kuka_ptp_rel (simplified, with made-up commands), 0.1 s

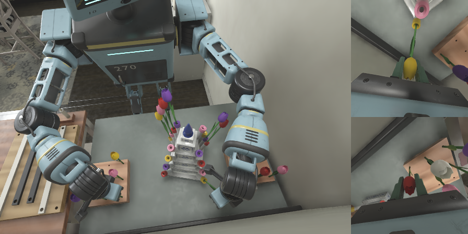R joints 97 20 -75 70 -108 93 68, 596 -130 157, 0 0 -100, -34 -94 0, 27. L joints 109 28 -93 54 89 -81 52, 657 271 172, 4 -2 -100, -43 90 -3, 27. Torso joints 432. Base. Camera 719 117 853, -53 3 -85, 12 99 -3

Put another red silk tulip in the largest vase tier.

R: GRIP(26.0)
L: GRIP(25.9)
